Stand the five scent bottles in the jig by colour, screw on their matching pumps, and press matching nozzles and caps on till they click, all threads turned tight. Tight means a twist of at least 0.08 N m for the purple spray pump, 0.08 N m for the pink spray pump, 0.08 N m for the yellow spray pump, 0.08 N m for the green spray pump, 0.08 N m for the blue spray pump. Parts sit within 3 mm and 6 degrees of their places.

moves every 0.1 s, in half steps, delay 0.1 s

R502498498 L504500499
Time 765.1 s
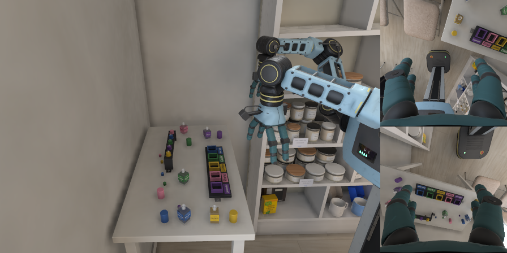C527 R568602504500600500528500404112t519434631i519566631m481566631r481434631e639562528 L546601411500600500472500596112t519566631i519434631m481434631r481566631e606566368

B501497503
B503490511
B506481523
B510471536
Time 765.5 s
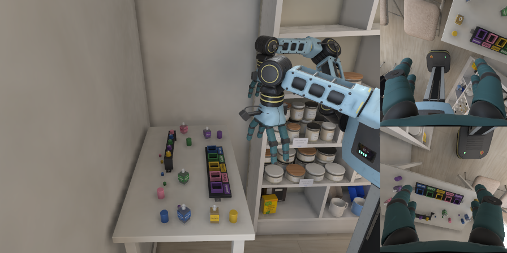C527 R564602504500600500531500405112t519434631i519566631m481566631r481434631e634562530 L545601410500600501469499595112t519566631i519434631m481434631r481566631e606566370

L497500504 B513462546
B516455555
B519450561
B521446567
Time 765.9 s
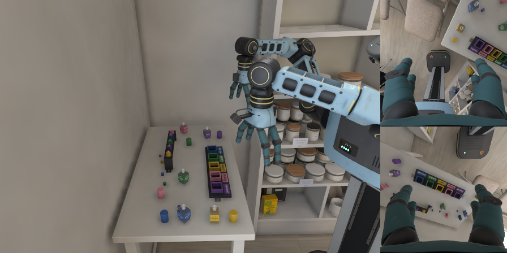C527 R544602504500600500543500410112t519434631i519566631m481566631r481434631e615562537 L537601408500600500457500590112t519566631i519434631m481434631r481566631e604566374

B522443570
B522443571
B521444569
B519447565
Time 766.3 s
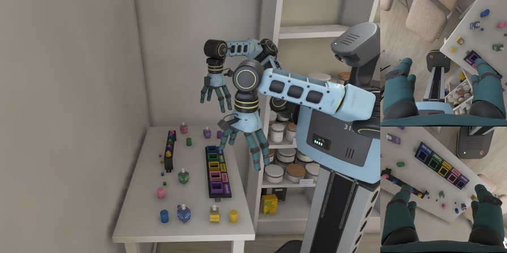C527 R510602496500600500562500422112t519434631i519566631m481566631r481434631e568561545 L525601401500600500438500578112t519566631i519434631m481434631r481566631e598566384

L507498497 B518451559
B516457552
B513465543
B509474533
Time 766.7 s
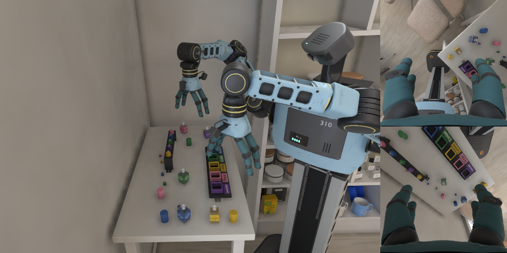C527 R491602488500600500573500431112t519434631i519566631m481566631r481434631e544561544 L518601396500600500427500569112t519566631i519434631m481434631r481566631e593566388

B505483521
hold
hold
hold
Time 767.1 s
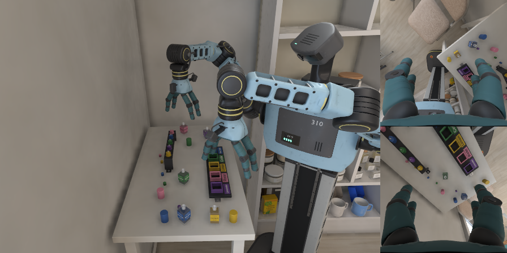C527 R485602484500600500576500435112t519434631i519566631m481566631r481434631e532561543 L517600394500600500424500565112t519566631i519434631m481434631r481566631e591566390

hold
hold
R498502502
hold
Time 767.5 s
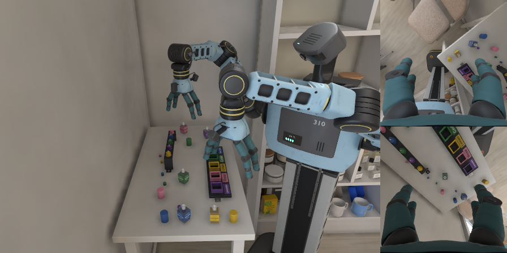C527 R484602484500600500576500435112t519434631i519566631m481566631r481434631e531562543 L517601394500600500424500565112t519566631i519434631m481434631r481566631e591566391

hold
hold
hold
hold
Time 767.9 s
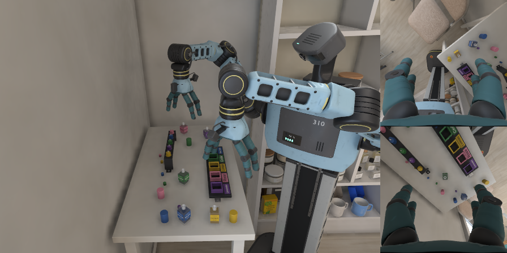C527 R485602484500600500576500435112t519434631i519566631m481566631r481434631e532562543 L517600394500600500424500565112t519566631i519434631m481434631r481566631e591566391

hold
R504496501 L504496501
R504488501e498490500 L504488501e498492502
R504476501e498478500 L506476501e498478502
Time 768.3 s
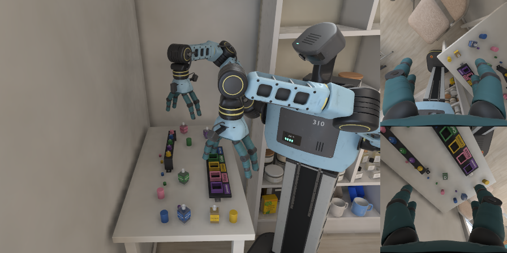C527 R485602484500600500576500435112t519434631i519566631m481566631r481434631e531562543 L517600394500600500424500565112t519566631i519434631m481434631r481566631e591566391

R504462501e498462500 L504462501e498464502
R504450501e498452500 L504450501e497454504
R504438501e498444498 L504438501e495448507
R504432501e499442496 L504434501e494446509
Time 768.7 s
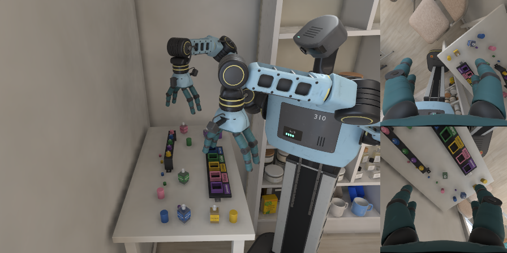C527 R485594484500600500576500435112t519434631i519566631m481566631r481434631e532554543 L517593394500600500424500565112t519566631i519434631m481434631r481566631e591559391

R504432499e499442496 L504434499e494446509
R504438499e498444498 L504440499e497448508
R502444500e498446500 L504446499e497448504
R502446500e498446500 L504446501e498448502
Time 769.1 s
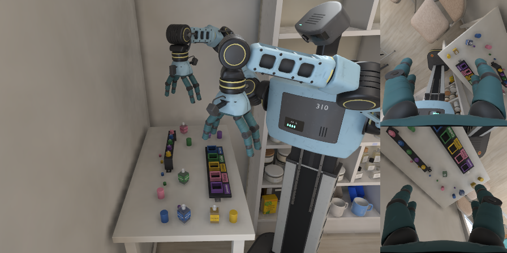C527 R485584484500600500576500435112t519434631i519566631m481566631r481434631e532545542 L517582394500600500424500565112t519566631i519434631m481434631r481566631e590550392

R504444501e498446500 L504444501e498446502
R504444501e498444500 L504442501e498446502
R504442501e498444500 L506442501e498446502
R504442501e498444500 L506444501e498446502
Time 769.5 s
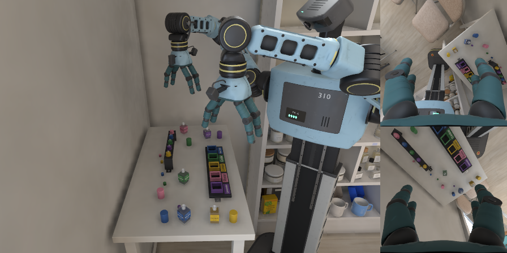C527 R485576484500600500576500435112t519434631i519566631m481566631r481434631e532538542 L517574394500600500424500565112t519566631i519434631m481434631r481566631e590543392

R504444501e498444500 L506446501e498446502
R504446501e498446500 L504446499e498446502
R504446501e498446500 L504446499e498448502
R504444501e498446500 L504446501e498448502
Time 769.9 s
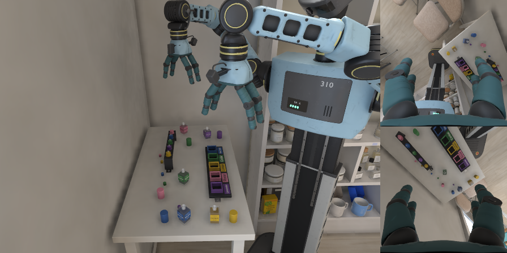C527 R485567484500600500576500435112t519434631i519566631m481566631r481434631e532529543 L517565394500600500424500565112t519566631i519434631m481434631r481566631e591533392

R504444499e498446500 L504446501e498448502
R504444499e498444500 L504444501e497448504
R504448501e498446500 L504448501e498448500
R504456501e498448502 L506456501e501448494
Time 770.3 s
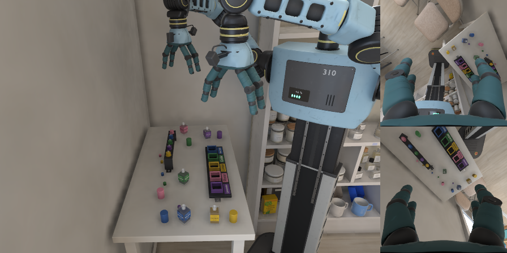C527 R485558484500600500576500435112t519434631i519566631m481566631r481434631e532519543 L517556394500600500424500565112t519566631i519434631m481434631r481566631e591524392

R504468501e498462502 L506470501e501460494
hold
hold
hold
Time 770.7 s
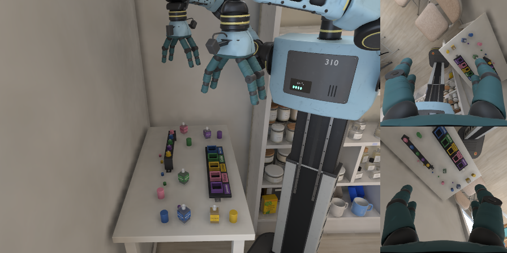C527 R485553484500600500576500435112t519434631i519566631m481566631r481434631e532512543 L517552394500600500424500565112t519566631i519434631m481434631r481566631e591517391

hold
R502500500
R496508501496500499500
R482522499492498499500e474528510
R466542496487496496500e457548515
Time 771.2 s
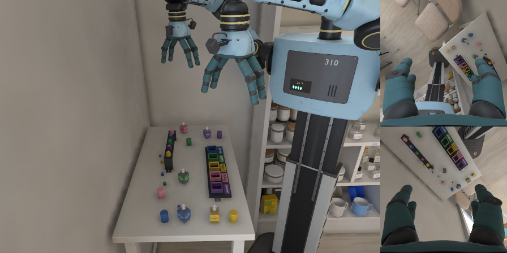C527 R484554484500600499576499435112t519434631i519566631m481566631r481434631e531513543 L517551394500600500424500565112t519566631i519434631m481434631r481566631e591517391

R453566488483494495500e436574517
R444592474479490492500e421592510 L502498500
R440614450477486492500e407612499
R445632423479480492500e398624481
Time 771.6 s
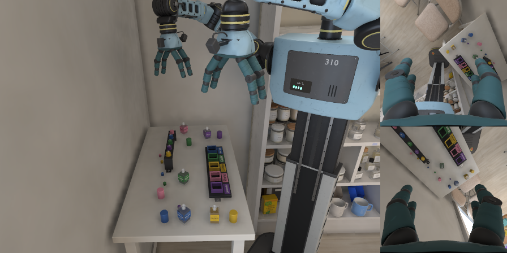C527 R476565481505599489578489439112t519434631i519566631m481566631r481434631e522523546 L517551394500600500424500565112t519566631i519434631m481434631r481566631e591517391

R457646389481474494500e390630456
R477654360484466497500e390628431
R497660335490460500500
R517672328499456504500e406610381 Le497504506
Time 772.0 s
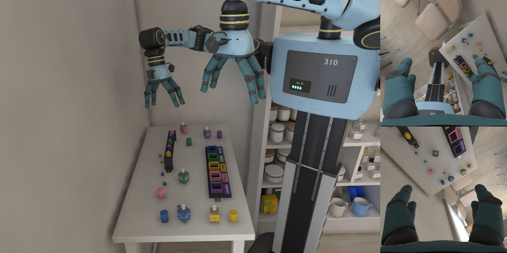C527 R468590463512597480586479453112t519434631i519566631m481566631r481434631e505544540 L517551394500600500424500565112t519566631i519434631m481434631r481566631e591517390

R538682336509454508500e419594363
R551680353516454513500e438576361
R559664377519454520500e455554368
R558638403516456523500e469536379
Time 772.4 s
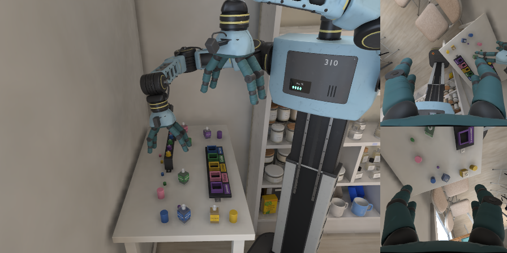C527 R473619437514598489596484476112t519434631i519566631m481566631r481434631e491561519 L517551393500600500424500565112t519566631i519434631m481434631r481566631e591517391

R550608426514460525500e482526399
R538578446510466522500e488512419
R527550464507476516500
R515526482
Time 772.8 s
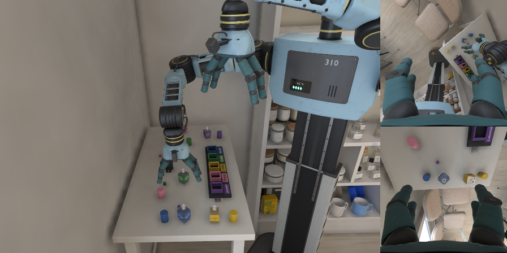C527 R481638424502600500600498498112t519434631i519566631m481566631r481434631e487566499 L517551394500600500424500565112t519566631i519434631m481434631r481566631e591517391

hold
R504500499500498502500
R504498501500500502500
hold
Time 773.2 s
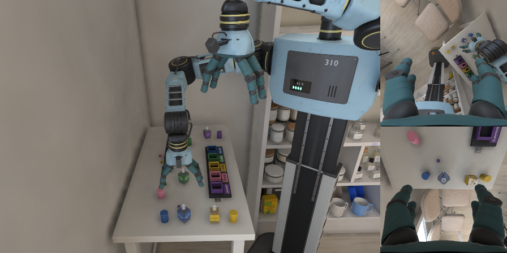C527 R482640423501600500600499501112t519434631i519566631m481566631r481434631e486566497 L517551394500600500424500565112t519566631i519434631m481434631r481566631e591517391

hold
R504502501t500508500i500492500m500492500r500508500
R502506500t500512500i500488500m500488500r500512500
R502510500t500511500i500489500m500489500r500511500
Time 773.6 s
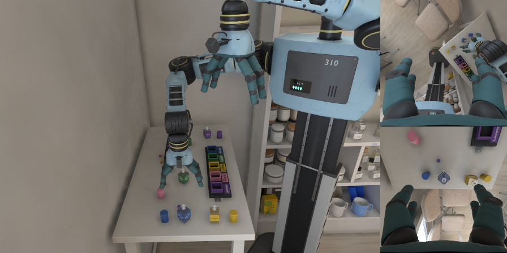C527 R482640423500600500600500500107t519439632i519562632m481562632r481438632e486566497 L517551394500600500424500565112t519566631i519434631m481434631r481566631e591517391

R504512501t500511499i500489499m500489499r500511499
R504514501t500511500i500489500m500489500r500511500
R504516501t500511500i500489500m500489500r500511500
R504520501t500512500i500488500m500488500r500512500
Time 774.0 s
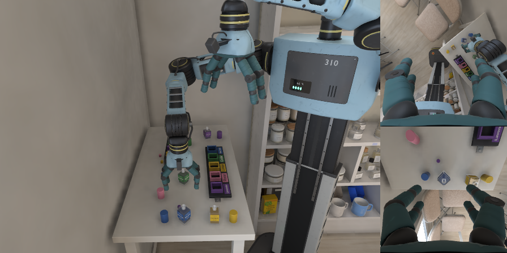C527 R482643423500600500600500500075t519455631i519546631m481546631r481454631e487567497 L517551394500600500424500565112t519566631i519434631m481434631r481566631e591517391

R504522501t500512500i500489500m500489500r500511500
R504526501t500512500i500489500m500489500r500511500
R504528501t500512500i500488500m500488500r500512500
R504530501t500505500i500488500m500488500r500512500
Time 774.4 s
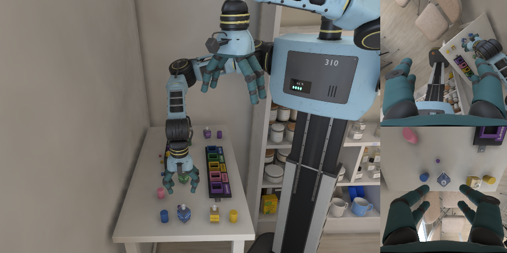C527 R482647423500600500600500500051t519468631i519535631m481535631r481465631e487568496 L517551394500600500424500565112t519566631i519434631m481434631r481566631e591517391

R504532501t500505500i500495500m500495500r500505500
R504532501t500504500i500494500m500494500r500506500
R504532501t500504499i500495499m500495499r500505499
R504530501t500502500i500497500m500497500r500503500
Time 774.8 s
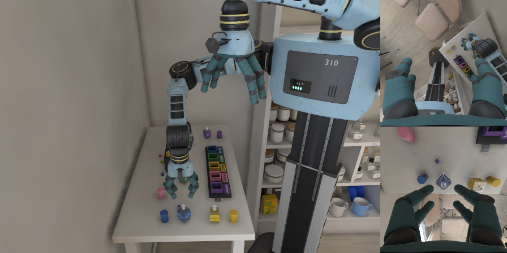C527 R482652423500600500600500500035t519475631i519526631m481526631r481474631e487571495 L517551394500600500424500565112t519566631i519434631m481434631r481566631e591517391

R502528500
R504526501
R504522501
R504518501
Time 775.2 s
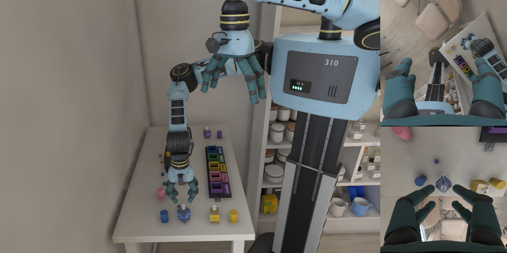C527 R482657423500600500600500500032t519476631i519525631m481525631r481475631e488573494 L517551394500600500424500565112t519566631i519434631m481434631r481566631e591517391

R504516501
R504514501
R502512500
R502510500
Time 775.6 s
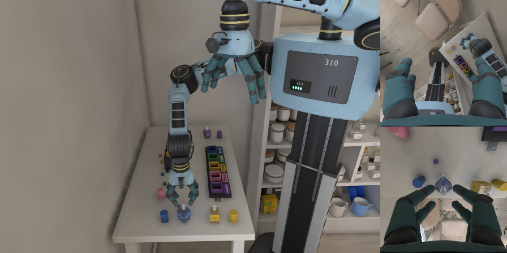C527 R482660423500600500600500500032t519476631i519525631m481525631r481475631e488574493 L517551394500600500424500565112t519566631i519434631m481434631r481566631e591517391

R502508500
hold
hold
hold
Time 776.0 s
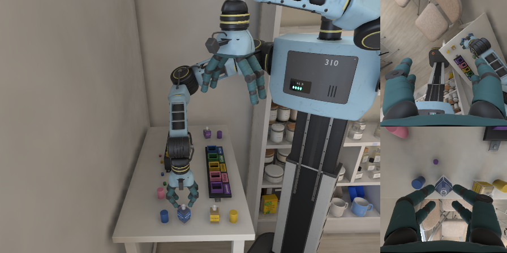C527 R482662423500600500600500500032t519476631i519525631m481525631r481475631e488575493 L517551394500600500424500565112t519566631i519434631m481434631r481566631e591517391

hold
hold
R504496499
R506496499
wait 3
R502512500500498502500
R500528502
